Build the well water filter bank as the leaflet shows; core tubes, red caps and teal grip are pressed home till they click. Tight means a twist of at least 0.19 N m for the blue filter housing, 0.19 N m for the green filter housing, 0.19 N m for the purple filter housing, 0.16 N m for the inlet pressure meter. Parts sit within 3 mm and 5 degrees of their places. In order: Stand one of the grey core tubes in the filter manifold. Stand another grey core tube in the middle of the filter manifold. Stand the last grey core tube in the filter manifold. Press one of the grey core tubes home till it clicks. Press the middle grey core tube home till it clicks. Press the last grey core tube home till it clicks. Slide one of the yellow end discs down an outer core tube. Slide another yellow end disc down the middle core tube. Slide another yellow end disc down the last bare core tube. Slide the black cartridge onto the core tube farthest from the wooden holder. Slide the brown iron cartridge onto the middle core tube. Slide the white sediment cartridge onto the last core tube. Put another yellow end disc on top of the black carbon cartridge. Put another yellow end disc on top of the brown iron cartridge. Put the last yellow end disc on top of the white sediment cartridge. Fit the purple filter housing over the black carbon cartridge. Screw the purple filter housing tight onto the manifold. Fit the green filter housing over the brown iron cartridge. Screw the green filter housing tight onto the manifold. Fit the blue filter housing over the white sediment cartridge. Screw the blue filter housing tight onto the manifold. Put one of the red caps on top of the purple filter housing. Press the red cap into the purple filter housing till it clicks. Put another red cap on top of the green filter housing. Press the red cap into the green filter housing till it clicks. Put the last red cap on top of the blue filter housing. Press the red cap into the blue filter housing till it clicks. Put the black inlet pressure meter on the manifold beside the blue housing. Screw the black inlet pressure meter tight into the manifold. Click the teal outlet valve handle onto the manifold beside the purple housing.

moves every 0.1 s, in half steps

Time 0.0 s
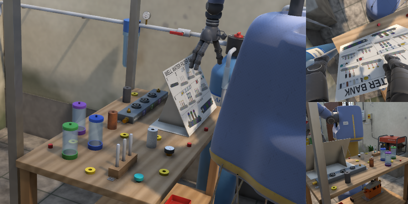C520 R571635758501600500426500433152t500408677i515590678m485590678e665498727

R500496497
R500492497
R500478497e500486503
R500460497e498470504
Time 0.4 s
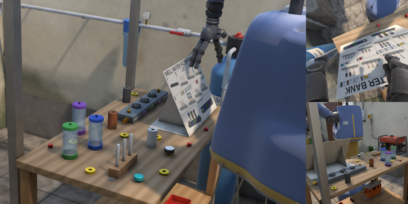C520 R571633759501600500426500433152t500408677i515590678m485590678e666497727

R499448496e498458504
R500450494e498460504
R500458497e498462504
R500472497e497474506
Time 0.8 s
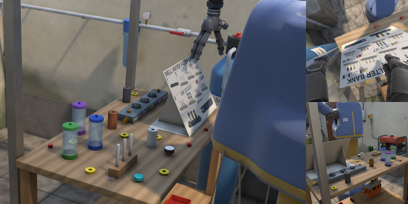C520 R571623758501600500426500433152t500408677i515590678m485590678e666487727

Re498492507
hold
hold
hold
hold
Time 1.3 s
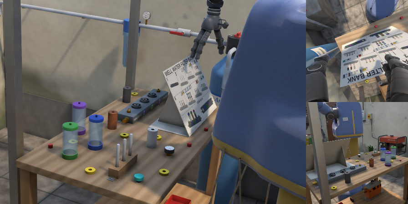C520 R571622758501600500426500433152t500408677i515590678m485590678e665486727

B499499502
B497494512
B494487528
B491479544
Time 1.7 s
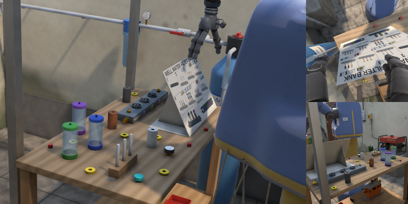C520 R566622757501600500428500430152t500408677i515590678m485590678e662486730

B489473556
B487469565
B486467569
B486467570
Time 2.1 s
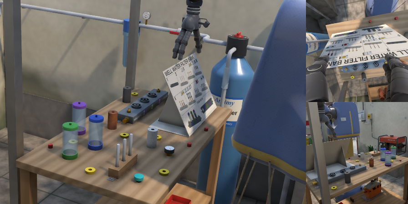C520 R548623752501600500440500420152t500408677i515590678m485590678e643486742

B487468567
B489472558
B491478545
B494486530
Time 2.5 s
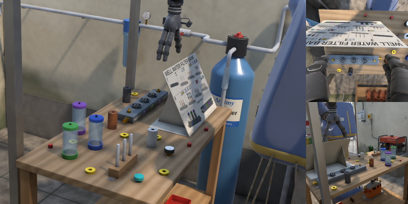C520 R525622741501600500457500410152t500408677i515590678m485590678e623486749

B497494514
hold
hold
hold
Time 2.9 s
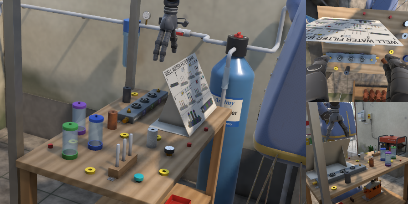C520 R522622739501600500460501409152t500408677i515590678m485590678e620485749

hold
hold
hold
Re494502505
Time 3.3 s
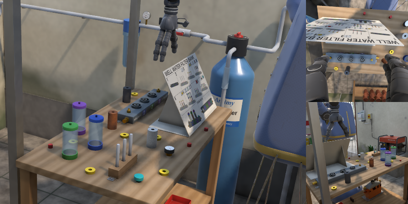C520 R522622740501600500460500409152t500408677i515590678m485590678e621486750

hold
R502498496e490494507
Re487492509
Re485488511
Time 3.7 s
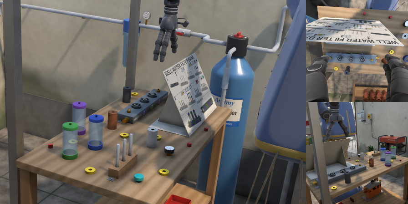C520 R522622739501600500459501409152t500408677i515590678m485590678e619483750

Re487490512
R500498497e485488511
Re484488512
Re484486512
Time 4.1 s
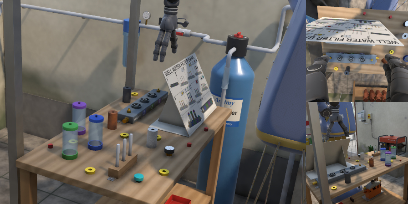C520 R522622739501600500460500409152t500408677i515590678m485590678e616480752

Re484486512
Re484486512
Re484486512
Re483486510
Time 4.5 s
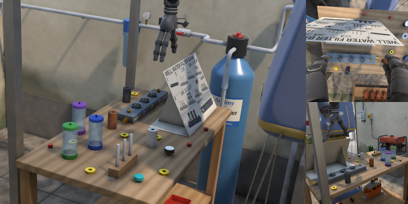C520 R522623739501600500460500409152t500408677i515590678m485590678e613475754

Re483486510
Re483486510
Re483486510
Re483488510
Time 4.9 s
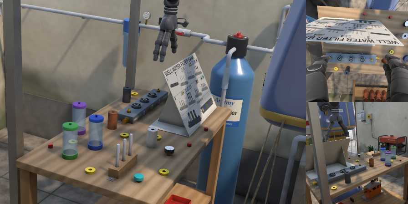C520 R522623739501600500460500409152t500408677i515590678m485590678e610471756

Re483488510
Re484488509
Re488492508
Re491496505
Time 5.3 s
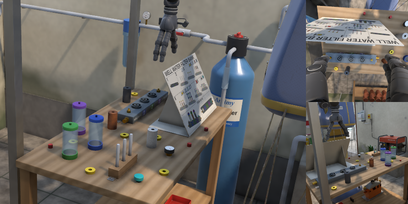C520 R522623739501600500460500409152t500408677i515590678m485590678e606467757

Re494498505
R500492497
hold
hold
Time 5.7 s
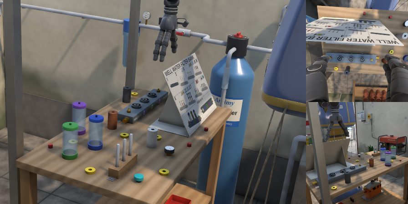C520 R522622739501600500460500409152t500408677i515590678m485590678e606466757

hold
hold
R513476491500494500500t500505500i500495500m500495500
R526456484500488500500t500512500i500488500m500488500
R544436477501484501500
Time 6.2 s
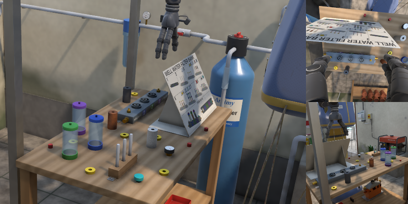C520 R524618738501600500464500407149t500413677i515585679m485585679e609463757

R555432471500482500500t500510499i500490499m500490499
R565434465500480500500t500508499i500490499m500490499
R571442462500478500500t500507500i500489500m500489500
R578450461501478499500t500506500i500488500m500488500
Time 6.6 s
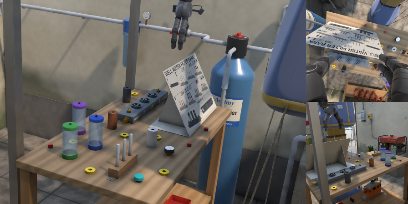C520 R538605732499600500477500403123t500426676i515571678m485571678e625455756

R580458460500478497500t500506500i500487500m500487500
R578460458500478497500t500507500i500488500m500488500
R578462458499480499500t500508500i500488500m500488500
R568466465499482499500t500508500i500488500m500488500
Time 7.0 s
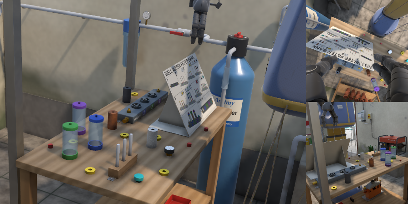C520 R554597724499600500493500400101t500433677i515557678m485557678e642451755

R554474473500486497500t500509500i500488500m500488500e551504508
R528484483500492497500t500509500i500488500m500488500e525506507
R509494492t500510500i500488500m500488500e508504503
Rt500510500i500488500m500488500e503504503
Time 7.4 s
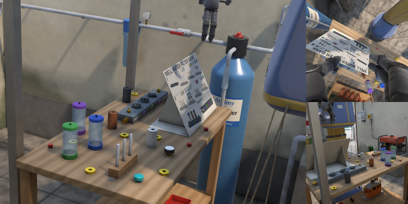C520 R561593720500600500500500400076t500444677i515543678m485543678e648451756

Rt500510500i500488500m500488500
Rt500512500i500488500m500488500
Rt500512500i500488500m500488500
R503494494t500512500i500489500m500489500
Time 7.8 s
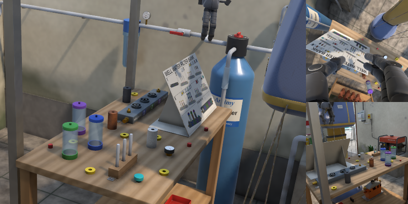C520 R561593720500600500500500400052t500455677i515530678m485530678e648451756

R502494493t500512500i500495500m500495500
R502494493t500512500i500496500m500496500
R502496496t500512500i500498500m500498500
Rt500503499i500496499m500496499
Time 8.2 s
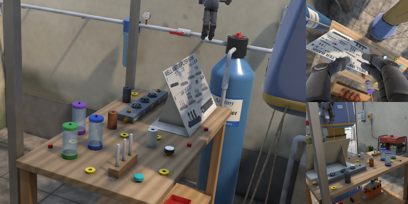C520 R562593720500600500500500400030t500470677i515523678m485523678e648451755

Rt500513495i500488496m500488496
Rt500503499i500498499m500498499
Rt500514496i500492497m500492497
Rt500497502i500506502m500506502
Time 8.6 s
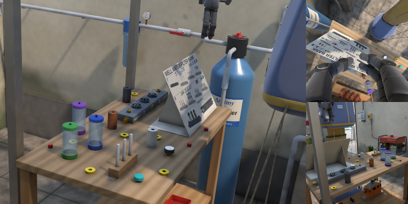C520 R562593720500600500500500400013t500480674i515516676m485516676e648451755

R501496499t500503500i500499500m500499500
R503496500t500494503i500506502m500506502
R504496502500502503500
R507496502
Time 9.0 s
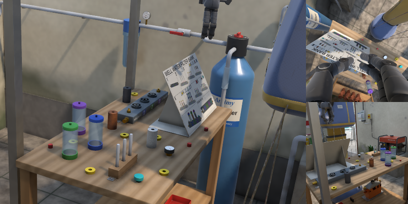C520 R562593720500600500499500400017t500479676i515519677m485519677e650451756

R508496503500502500500i500502501m500502501
R507496505500504500500
R505496506e518506505
R508496506500504503500e525508504
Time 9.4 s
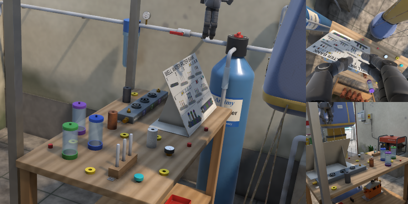C520 R563593722499600500497500400021t500478676i515521678m485521678e653452756

R510496508500506503500e528510504
R512496508
R514496509499504501500
R512496510499506501500
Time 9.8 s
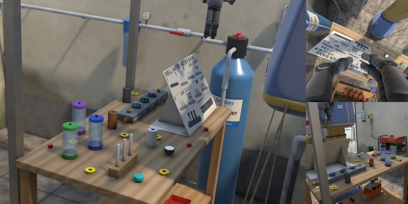C520 R565592724497600499494499400021t500478676i515521678m485521678e659454757

R512496510500506503500e529514506
R514498509500506503500e531512504
R514498509499508501500
R514498509499508501500
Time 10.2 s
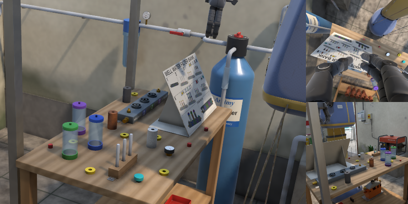C520 R568592727495600498489498401021t500478676i515521678m485521678e665456757

R514498509498506504500
R517500509498506504500e541526506
R517502509497508503500
R515502508497508503500
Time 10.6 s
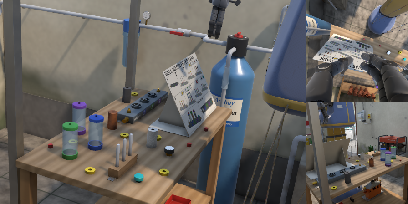C520 R571593730493600497484496401021t500478676i515521678m485521678e673460758

R514502506497508503500
R517504506497508503500e537526505
R515504505497508503500e537528505
R514506503497506503500e539534508
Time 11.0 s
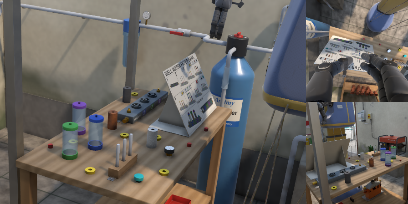C520 R574594732490599494478492403021t500478676i515521678m485521678e680466759

R513508502496506504500
R513508502496508504500
R513510499496508504500
R511510498494506503500
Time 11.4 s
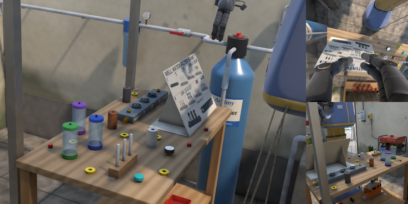C520 R576596733487599492474489404021t500478676i515521678m485521678e688473760

R510512496494506503500e532546509
R509514495494506503500e531552510
R506514492493506504500e532554509
R505514490493506504500e531552507
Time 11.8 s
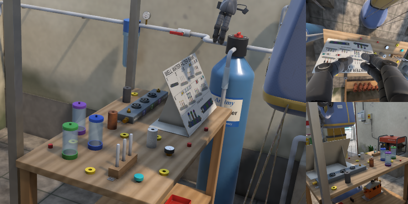C520 R578600732484598487469482407021t500478676i515521678m485521678e694483762

R502516487493504504500e525552507
R501518483493504504500e522552507
R498518483493504504500e520552507
R495516480493504504500e518554508
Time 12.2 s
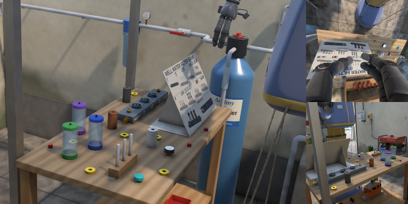C520 R579604730480596482467476409021t500478676i515521678m485521678e699494764

R494518478493502504500e511550506
R493518477493502504500e511552506
R490518474493502504500e508550506
R487516471493500504500e500546506
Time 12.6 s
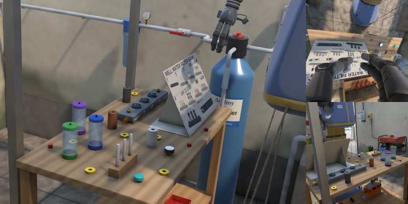C520 R577608726477594477466470411021t500478676i515521678m485521678e701507766

R487518468491498502500e495546507
R483518467491498502500e494546508
R482516465493498504500e495544507
R480514464493498504500e493542507
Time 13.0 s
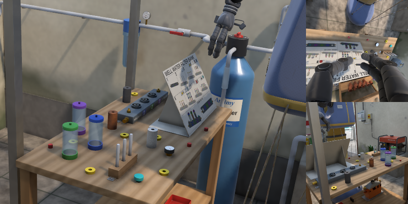C520 R573613719475592471468464413021t500478676i515521678m485521678e699519768

R479512462493498504500e487542506
R476514459491496502500
R475512458491496502500
R475512458494494503500
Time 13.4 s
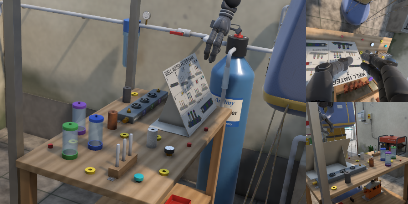C520 R569616713474590465471458414021t500478676i515521678m485521678e694530770

R474510456494494503500
R475508455494494503500e470532508
R475508455494492503500e464526508
R473504452494490503500e461528508
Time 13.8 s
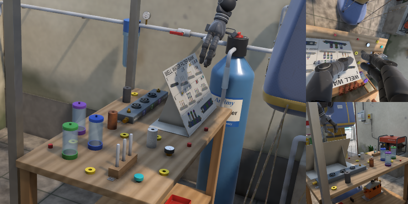C520 R562619703474588460476454415021t500478676i515521678m485521678e686539772

R471504450496492501500e459528508
R473504452497492503500e457524506
R473502452497490503500e454522506
R475500452499490501500e454520506
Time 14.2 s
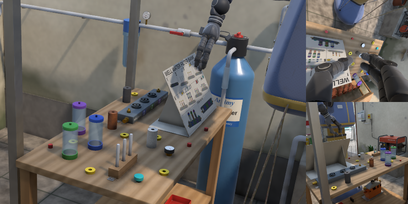C520 R556620693476586455482451415021t500478676i515521678m485521678e675546774

R475498455499490501500e452512506
R477498454499488501500e452508506
R478498455500488500500e452506506
R478496455501490501500e449508503
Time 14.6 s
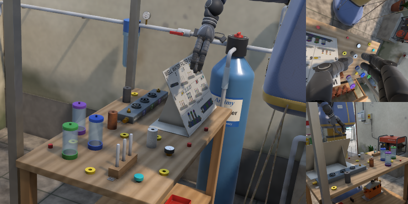C520 R551620684479586453490450414021t500478676i515521678m485521678e662549776

R478496458501490501500e448506502
R481496458503488500500e446500503
R482496460503488500500e445494502
R483494461503488500500e448488502
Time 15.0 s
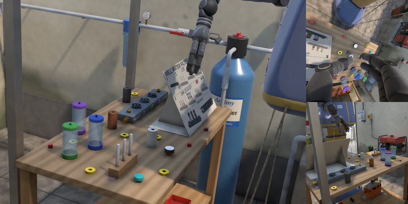C520 R546620676483586453497452413021t500478676i515521678m485521678e649549777

R483494464503488500500e449488500
R485494465506488500500e449488500
R486494467506488500500e448482499
R487494468506488500500e449480498
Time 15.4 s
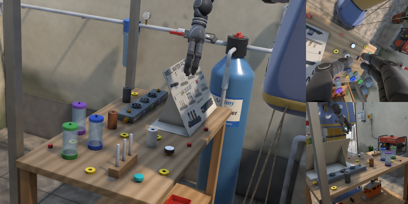C520 R543620670486588454504454411021t500478676i515521678m485521678e636546777

R490494471507488499500e452480498
R491494476508490500500e449474495
R490494477508490500500e452472495
R491494478508490500500e454472494
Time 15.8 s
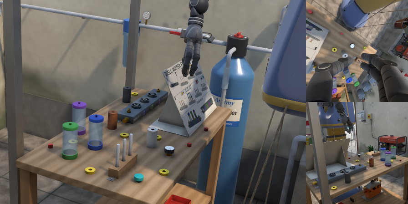C520 R540619665490590457511458410021t500478676i515521678m485521678e623541776

R494494481510490499500e456472494
R494494484510490499500e455468492
R494494487510490499500e461464492
R495494488510492499500e462468491
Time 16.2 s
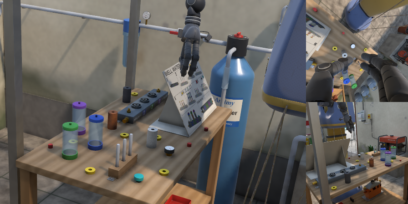C520 R538619662494593463519465408021t500478676i515521678m485521678e612534774

R495494488510492499500
R495494491510492499500e465464491
R496496493510492499500e468456491
R496492496511492501500e471458492
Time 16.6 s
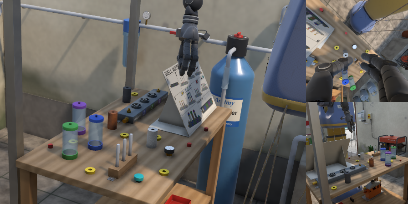C520 R537618661496595469523471407021t500478676i515521678m485521678e603526772

R497492497511492501500e473464492
R497494500510494499500e475464487
R497494500510494499500e478464490
R497492503510494499500e481466491
